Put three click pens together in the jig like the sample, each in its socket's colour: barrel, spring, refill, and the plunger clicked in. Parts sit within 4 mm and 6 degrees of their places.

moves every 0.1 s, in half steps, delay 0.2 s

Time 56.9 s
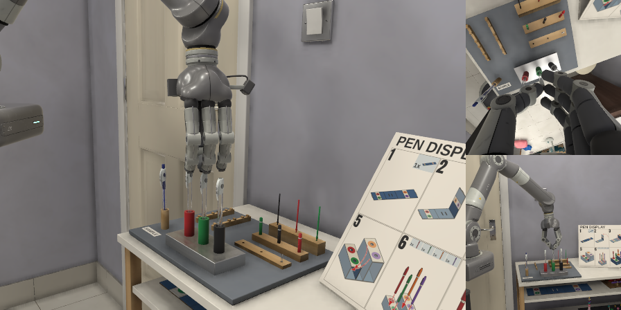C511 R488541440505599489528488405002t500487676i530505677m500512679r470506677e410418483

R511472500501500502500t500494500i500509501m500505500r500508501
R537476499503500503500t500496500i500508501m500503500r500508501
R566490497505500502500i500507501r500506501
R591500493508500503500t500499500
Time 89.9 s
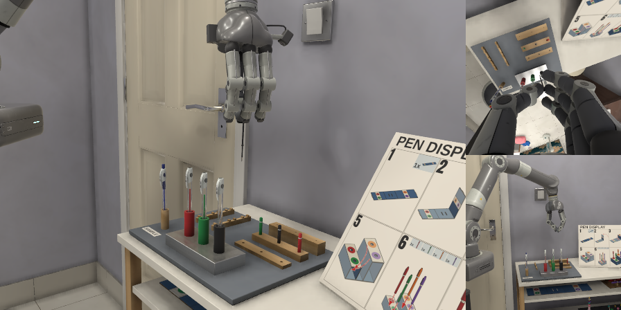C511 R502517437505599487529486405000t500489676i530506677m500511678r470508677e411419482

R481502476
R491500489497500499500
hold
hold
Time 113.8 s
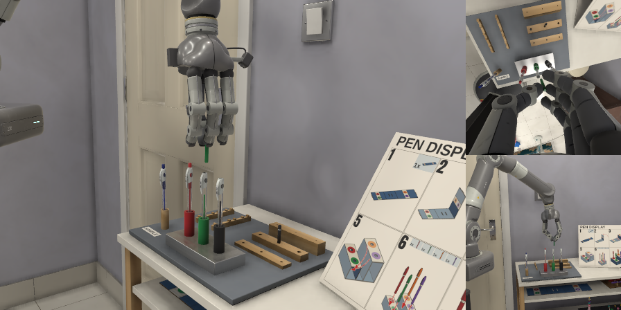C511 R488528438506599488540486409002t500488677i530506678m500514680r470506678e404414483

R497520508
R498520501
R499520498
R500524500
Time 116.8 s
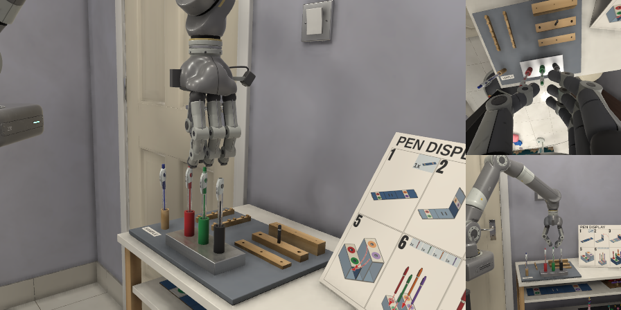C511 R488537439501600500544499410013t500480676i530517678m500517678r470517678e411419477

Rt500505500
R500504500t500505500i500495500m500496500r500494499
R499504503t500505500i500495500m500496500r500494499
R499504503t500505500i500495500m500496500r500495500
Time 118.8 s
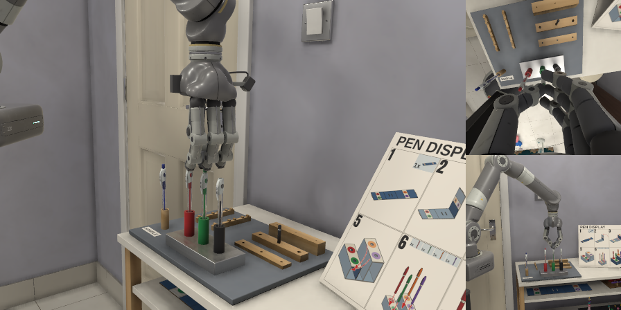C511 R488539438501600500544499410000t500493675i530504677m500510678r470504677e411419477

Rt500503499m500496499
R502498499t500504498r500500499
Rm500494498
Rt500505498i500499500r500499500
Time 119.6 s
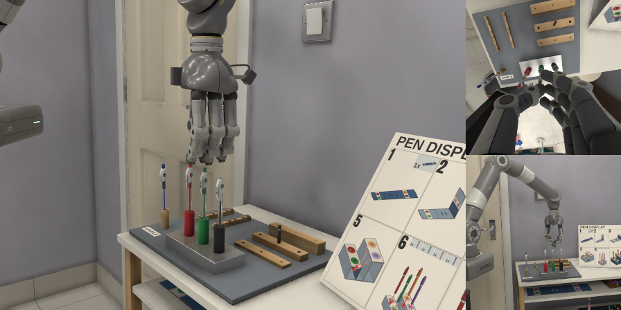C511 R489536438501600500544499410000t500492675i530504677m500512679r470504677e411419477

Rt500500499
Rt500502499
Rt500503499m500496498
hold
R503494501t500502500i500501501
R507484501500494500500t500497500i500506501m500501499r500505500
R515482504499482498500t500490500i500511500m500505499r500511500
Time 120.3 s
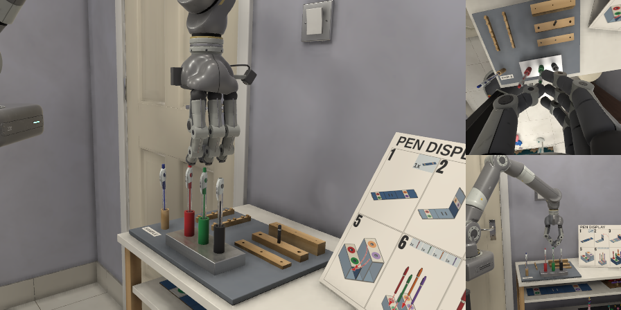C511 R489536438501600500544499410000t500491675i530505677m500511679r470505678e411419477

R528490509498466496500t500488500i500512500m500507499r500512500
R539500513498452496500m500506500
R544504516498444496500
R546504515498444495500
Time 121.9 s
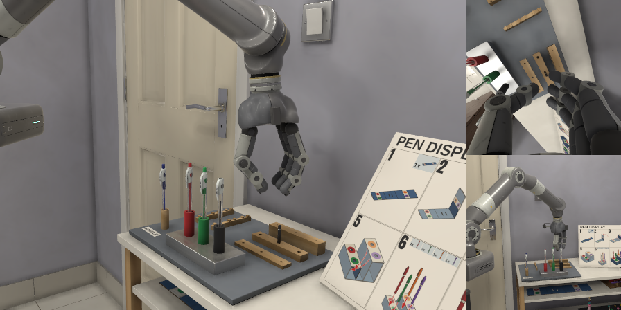C511 R522556447511599504597488523015t500479676i530518678m500518678r470518678e430440464

R515550500500486496500
R508526499501492497500
R504510500499496498500
R503504501
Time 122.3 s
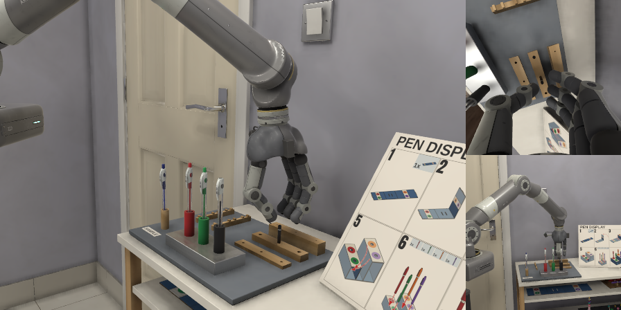C511 R526568446512599505593487534015t500479676i530518678m500518678r470518678e435448461

R499502503500500500500
hold
hold
hold
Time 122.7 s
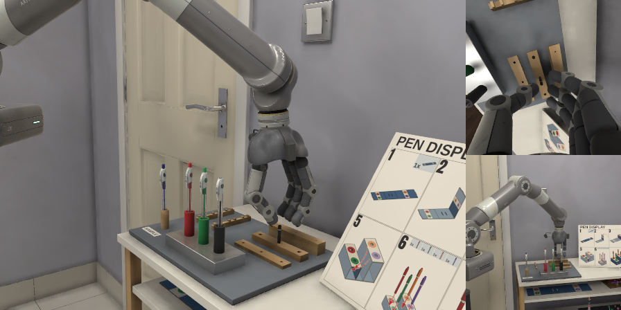C511 R526568447512599505593487535015t500479676i530518678m500518678r470518678e435449461

hold
R500510500
R498520501
R498522501
R498518501
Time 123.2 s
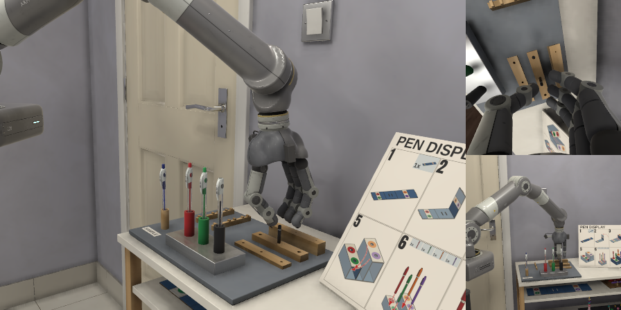C511 R526570447512599505593487535015t500479676i530518678m500518678r470518678e435450461

R498516501
R500514500
R500508500
hold
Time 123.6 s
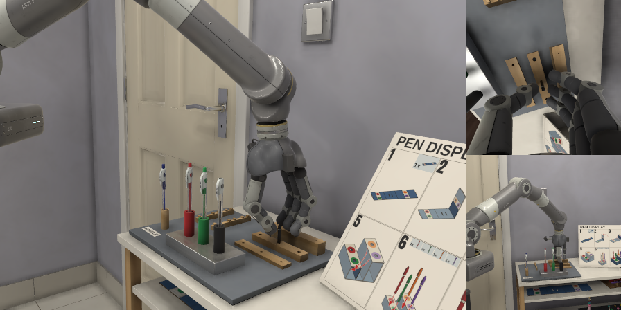C511 R526574447512599505593487535015t500479676i530518678m500518678r470518678e436451461

hold
hold
Rt500504500i500495500m500495500r500496500
hold
Rt500504500i500495500m500495500r500495500
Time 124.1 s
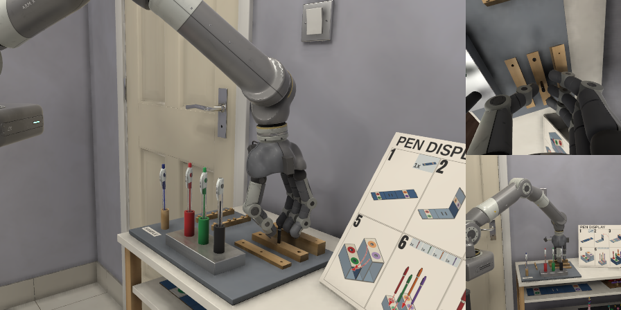C511 R526575447512599505593487535014t500480676i530518678m500518678r470517678e436452461

Rt500504500i500495500m500495500r500495500
Rt500504500i500495500m500495500r500495500
Rt500504500i500495500m500495500r500495500
Rt500499500i500495500m500500499r500495500
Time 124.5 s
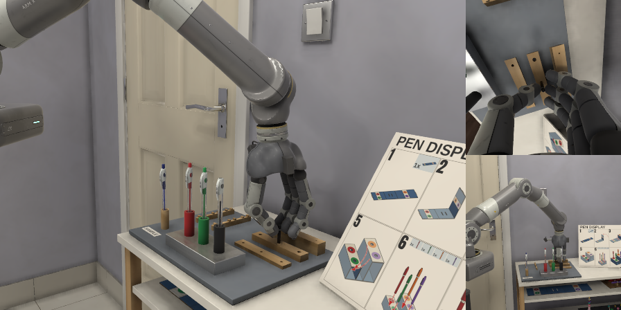C511 R526574447512599505593487535004t500484676i530511678m500512678r470512678e436452461

Rt500502499i500500499m500498499r500500499
hold
Rt500504499i500500499m500496500r500501500
Rm500496499
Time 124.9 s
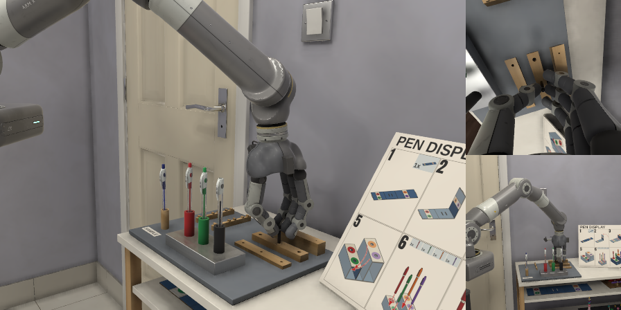C511 R526574447512599505593487535004t500484676i530508677m500512678r470509677e436451461

hold
hold
R500482500
R500462500500502500500
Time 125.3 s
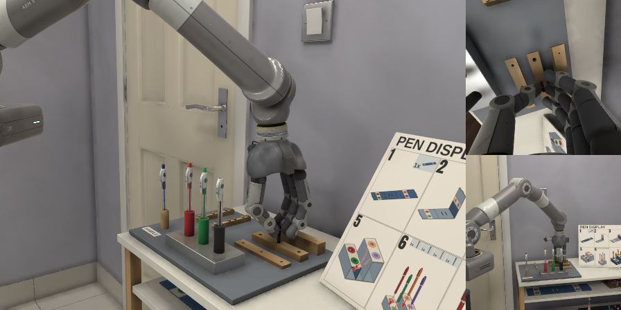C511 R526574447512599505593487535003t500485676i530508677m500512679r470509678e436451461

R497446497500514500500
R491440495500530500500
R487430495500546500500
R483422492500556500500
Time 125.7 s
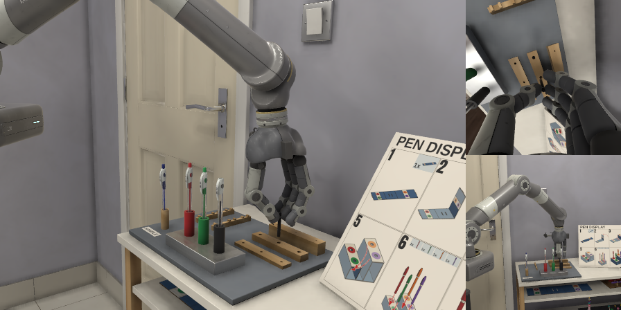C511 R525564446513599503596486524003t500485676i530508677m500512679r470509678e433445463

R483416492500560500500
R483416492501560502500
R483418492501560502500
R483422490501560502500
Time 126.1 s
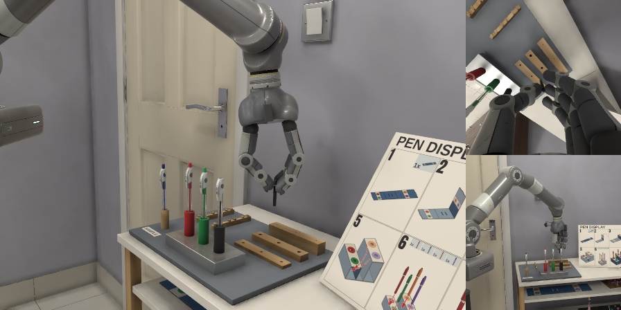C511 R521546445514599498597486480003t500485676i530508677m500512679r470509678e426434471

R476430485499560503500
R467442480498560501500
R452460471500558500500
R438474459501554502500
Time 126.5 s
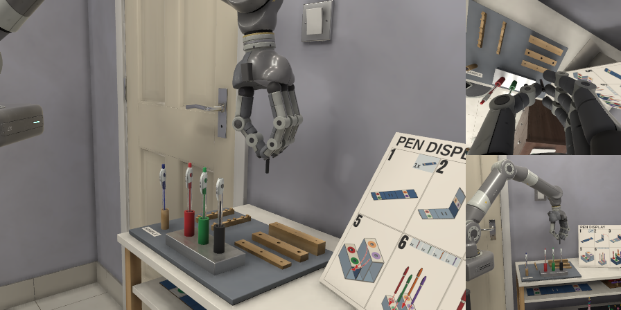C511 R515531441511599492578486439003t500485676i530508677m500512679r470509678e421427477

R431490454501550502500
R433500457500544500500
R448504466498532501500
R465502476501522502500
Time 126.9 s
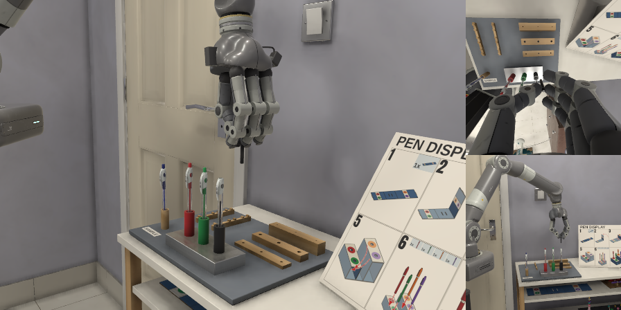C511 R501528432508599489549487414003t500485676i530508677m500512679r470509678e414421479

R484502488501512502500
R493502494
hold
hold
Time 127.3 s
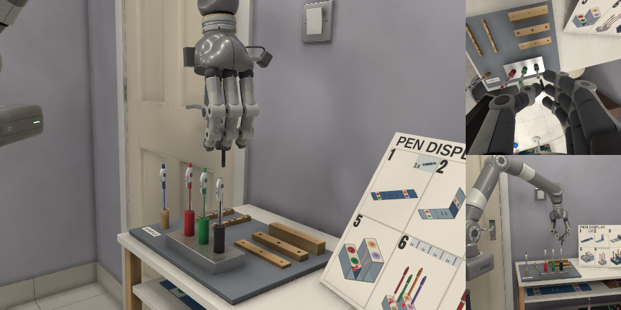C511 R496528429506599488540487409003t500485676i530508677m500512679r470509678e412420479

R500500500
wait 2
R497510503498500501500
R496520506
R498522505497500499500
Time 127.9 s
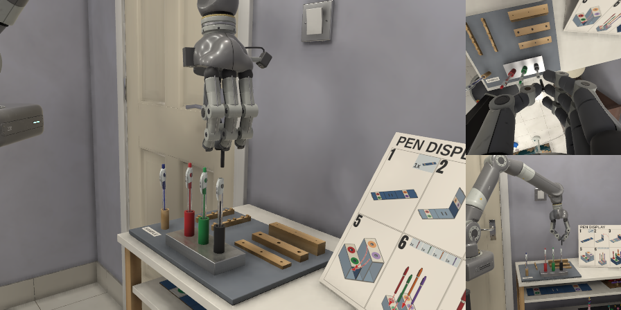C511 R496528429506599488540487409003t500485676i530508677m500512679r470509678e412420479

R500520504
R499520503
R500520500
R499524498
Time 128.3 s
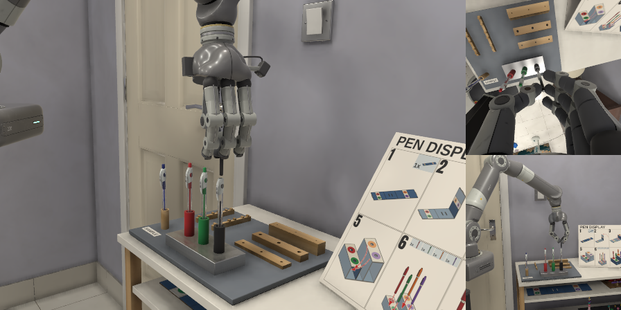C511 R496533430506599487540486409003t500485676i530508677m500512679r470509678e414421480

R497528499
R498530501
R498528501
R498518501
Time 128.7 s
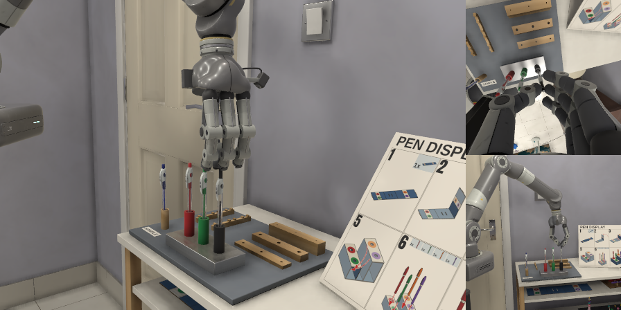C511 R495539430506599487540485409003t500485676i530508677m500512679r470509678e416422480

R500506500
hold
hold
Rt500502500m500497499
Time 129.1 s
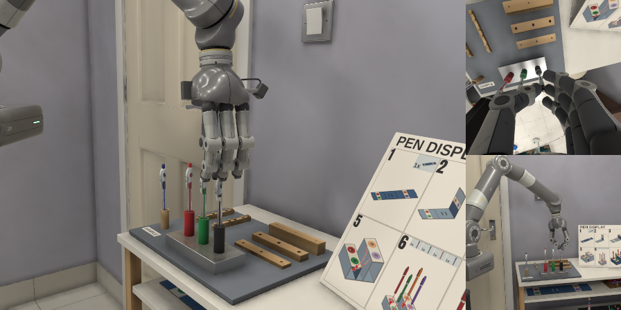C511 R495542430506599487540485409003t500485676i530508677m500512679r470509678e417423479

R500498500t500501500m500499500
R500496500t500499500i500501500m500501500r500501500
R500496500503500501500t500498500i500503500m500502500r500503500
R500492500511498504500t500496500i500504500m500503500r500504500
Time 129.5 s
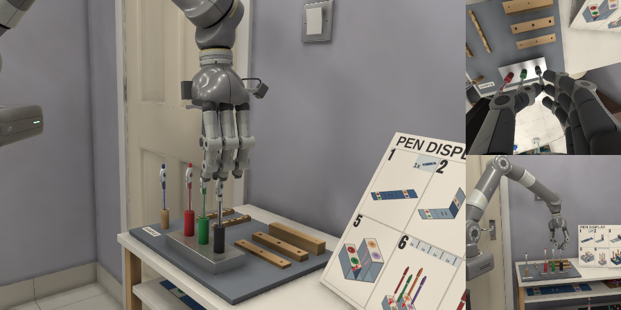C511 R495542430506599487540485409004t500485676i530508677m500512679r470509678e416423479

R501488497517496508500t500495500i500505500m500504500r500505500
R503482492516494506500t500498499i500506500m500505499r500505500
R503480492513496505500i500505500m500503499r500504500
R503486497i500504501
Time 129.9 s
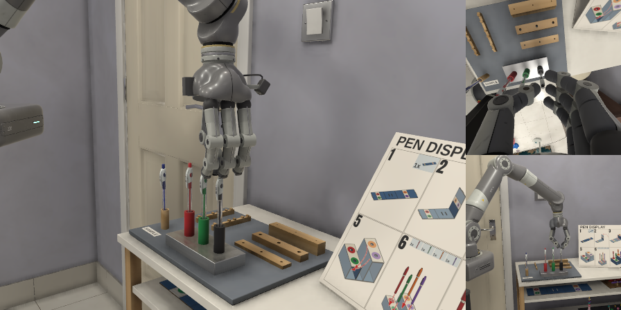C511 R496540429502600495542494409011t500481676i530512677m500515679r470513678e417424474

R502496499503500501500
R500500500
Rm500499500
hold
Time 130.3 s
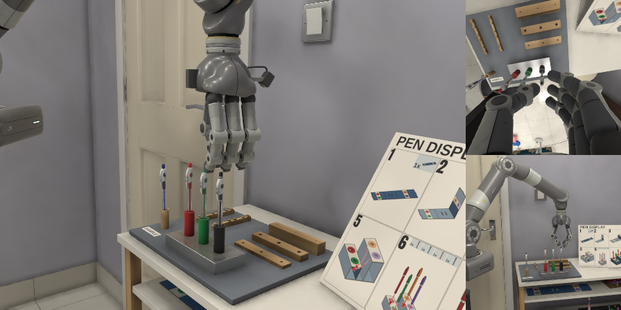C511 R496537429501600499543499410013t500481675i530516678m500518678r470516678e418425473

hold
R500502500t500503500i500496500m500496500r500496500
R498504501t500504500m500495500
R498504501i500495500m500495500r500496500
R501504502t500504500i500495500m500495500r500495500
R500504500t500504500i500496500m500495500
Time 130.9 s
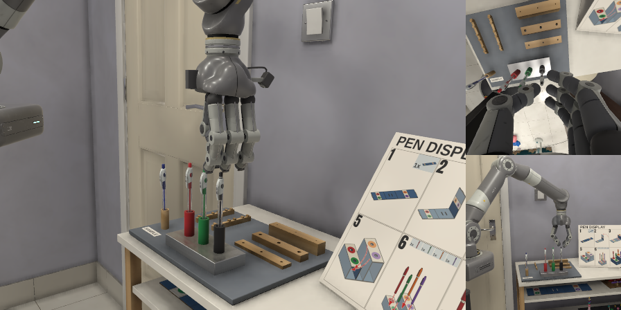C511 R496538429501600500543499410006t500484675i530514678m500514678r470513678e418425473

R498504501i500495500m500495500r500495500
R498504501t500504501r500496500
R500504500t500504500
R500506500t500503499m500497499
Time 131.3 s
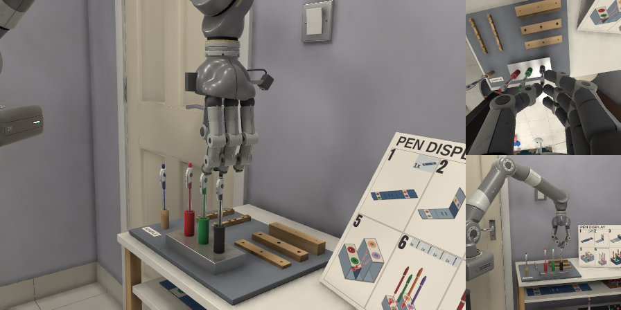C511 R496539429501600500543499410000t500487675i530508678m500509679r470509678e418425473

R500508500t500503499i500498500r500499500
R498510501r500499500
R498510501t500504498i500498499m500495498r500498499
R498512501i500498499m500495499
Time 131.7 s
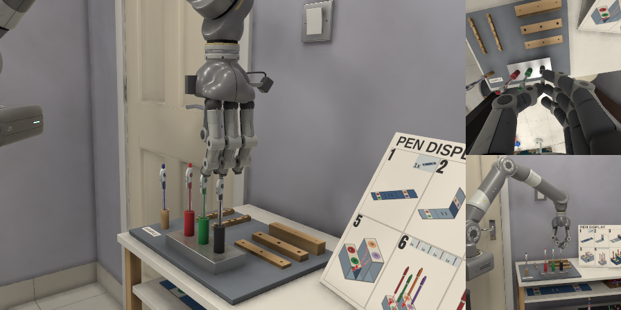C511 R496540429501600499543499410000t500490676i530506678m500508678r470506678e419426473

R500514500
R500514500501500502500
R498512501
R499506503
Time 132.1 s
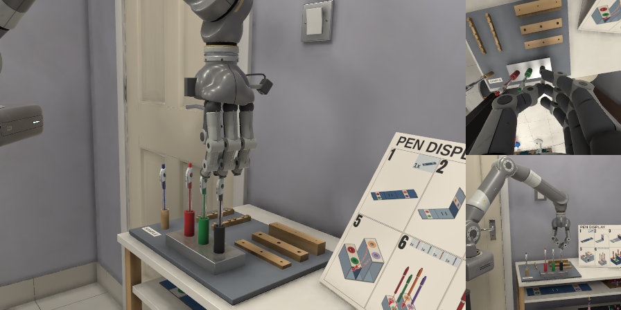C511 R496541429501600499543499410000t500490675i530504677m500507678r470505677e419426472

R499498503
R501490497
R502482495
R503482492t500503499m500497498r500499500
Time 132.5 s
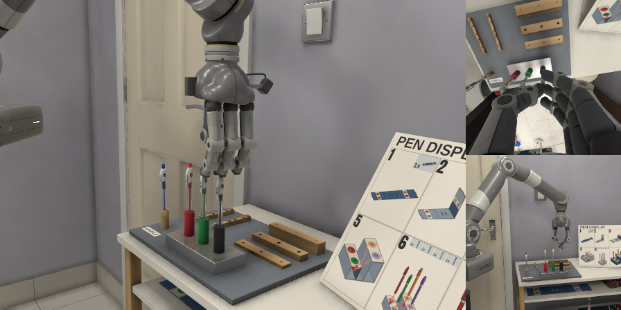C511 R496540429500600500543500410000t500491675i530504677m500506679r470505677e419426472

R502486495t500504499
R501492497t500505498i500499499m500495497
Rr500499499
Rt500506498i500498500m500492497r500498500
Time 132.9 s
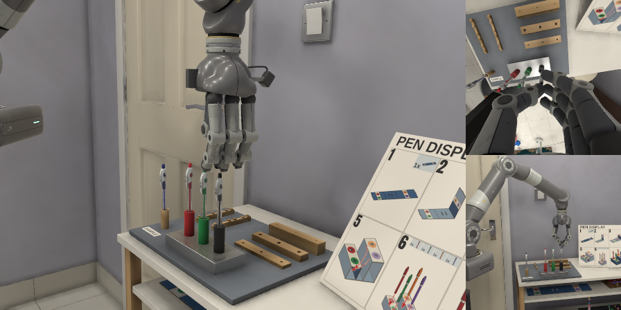C511 R496537428500600500543500410000t500491675i530504677m500509679r470504677e418425472

Rt500506497i500499500r500498499
Rt500504498m500493497r500499500
Rt500499500i500502501m500496498r500502501
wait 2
R503484501t500498500i500504501m500499499r500504501
R503466503t500487501i500515501m500510500r500515501
R504452505t500476501i500526501m500523500r500526501
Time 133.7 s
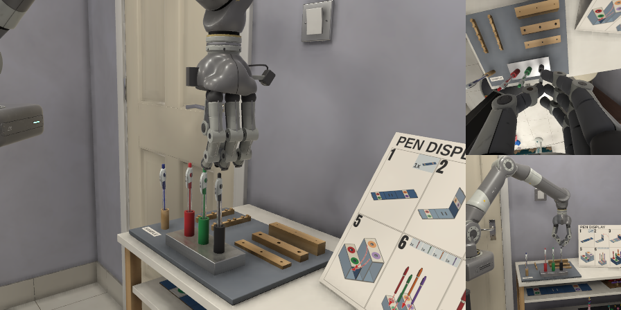C511 R496536428500600500543500410000t500490675i530504677m500510679r470504678e418425472

R507444506t500474501i500520500m500519499r500520500
R510436509i500519500m500518499r500519500
R515430513t500491500m500509499
R517426514
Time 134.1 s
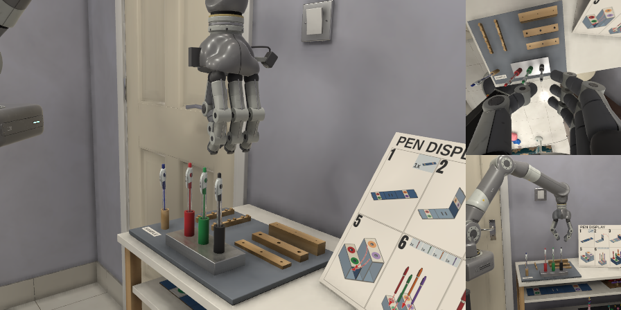C511 R498525429501600500543499410036t500468676i530527678m500528679r470527678e415422473

R516430512
R513448510
R510466507
R506484504
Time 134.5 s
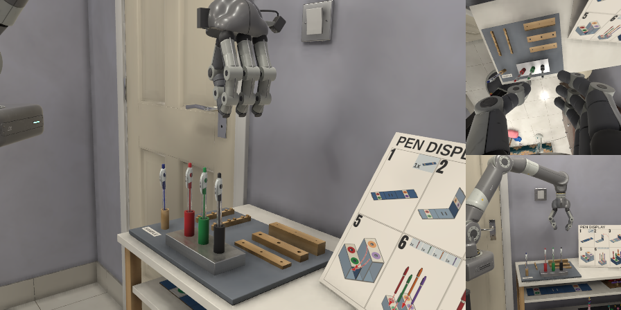C511 R501510432501600500543499410049t500463676i530535678m500535678r470535678e413421474

R501494502
hold
R500500500
hold
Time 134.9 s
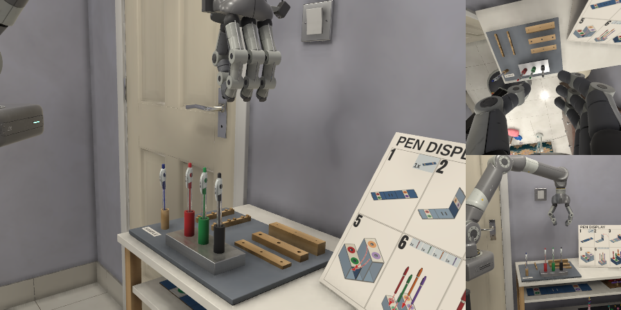C511 R502506433500600500543500410049t500463676i530535678m500535678r470535678e413421475

hold
hold
hold
hold
hold
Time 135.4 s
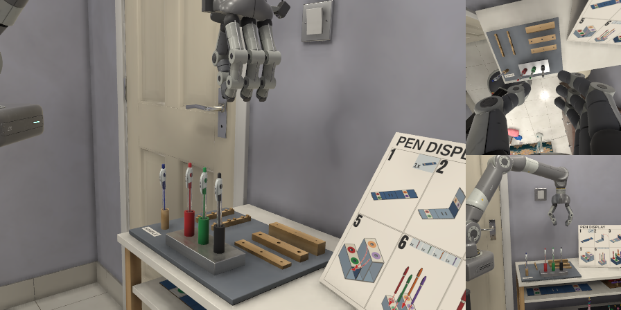C511 R502506433500600500543500410049t500463676i530535678m500535678r470535678e414421474

hold
hold
hold
hold
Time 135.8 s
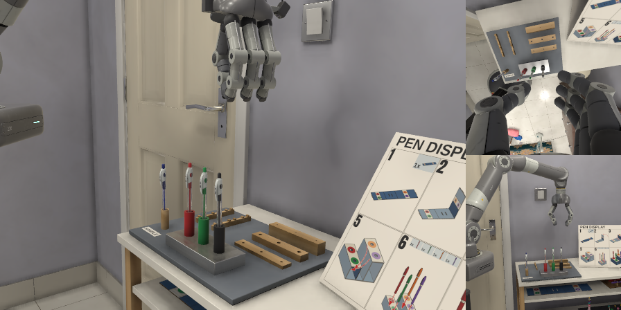C511 R502506433500600500543500410049t500463676i530535678m500535678r470535678e414421474

done
